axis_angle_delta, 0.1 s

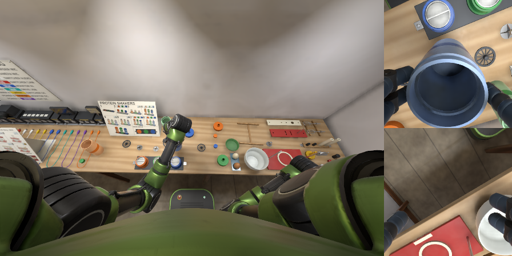R 190 -520 213, 0 0 -100, 48 88 0, 88, tips 0 -53 145, 12 52 147, -12 52 147. L 444 108 252, 0 -1 -100, 47 88 0, 70, tips 0 44 145, 12 -43 147, -12 -43 147. Base. Camera 100 -1 968, 50 0 -86, 0 -100 0

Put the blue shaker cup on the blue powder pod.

right position: 0.0 0.0 0.0; gripper: 8.9; thumb: 0.0 0.0 0.0; index: 0.0 0.1 0.0; middle: 0.0 0.0 0.0
left position: -6.3 0.9 -3.4; rotation: 0.03 0.14 0.99 1.2; gripper: 5.5; thumb: 0.0 -1.8 -0.2; index: 0.0 1.6 -0.1; middle: 0.0 1.5 -0.1
base: 0.0 0.0 0.0
